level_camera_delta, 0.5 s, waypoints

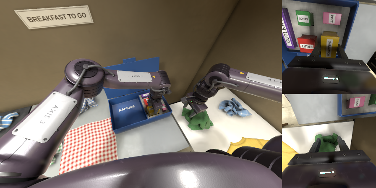R 291 527 277, 0 100 0, -30 0 95, 57. L 85 578 320, 0 100 1, 32 0 -95, 52. Base. Head -8 52. Camera 669, 0 79 61, 100 0 0

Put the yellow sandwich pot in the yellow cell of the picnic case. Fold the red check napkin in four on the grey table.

R500500500 L500509500500500500494 B500500500
